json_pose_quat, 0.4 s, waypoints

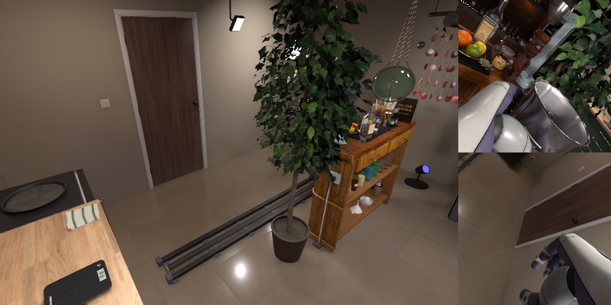R 548 -147 1254, 12 -27 -96, 92 40 0, 20, tips 15 22 124, 15 72 126, 6 43 74, -10 41 65, -21 39 59. L 553 527 1176, 72 66 -20, 67 -74 -1, 89, tips 14 7 124, 20 -101 126, 4 -94 126, -13 -93 122, -27 -92 108. Base. Camera 1225 2795 1801, 2 -90 -44, -100 -2 -2
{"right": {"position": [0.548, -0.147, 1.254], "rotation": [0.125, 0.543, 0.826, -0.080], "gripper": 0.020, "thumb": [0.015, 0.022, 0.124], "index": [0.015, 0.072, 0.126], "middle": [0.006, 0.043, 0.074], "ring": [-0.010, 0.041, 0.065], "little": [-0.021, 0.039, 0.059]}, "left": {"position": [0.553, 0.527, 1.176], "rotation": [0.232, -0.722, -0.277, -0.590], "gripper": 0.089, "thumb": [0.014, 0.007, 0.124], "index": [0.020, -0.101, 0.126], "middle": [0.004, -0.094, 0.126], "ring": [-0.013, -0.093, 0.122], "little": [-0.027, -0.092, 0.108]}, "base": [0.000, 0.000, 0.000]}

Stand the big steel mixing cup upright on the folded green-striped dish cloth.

{"right": {"gripper": 0.021, "thumb": [0.014, 0.022, 0.124], "ring": [-0.010, 0.041, 0.066]}, "left": {"position": [0.635, 0.549, 1.176], "rotation": [0.177, -0.746, -0.212, -0.606], "gripper": 0.074, "thumb": [0.015, -0.023, 0.126], "index": [0.021, -0.087, 0.128], "middle": [0.005, -0.082, 0.125], "ring": [-0.012, -0.089, 0.122], "little": [-0.028, -0.095, 0.107]}}
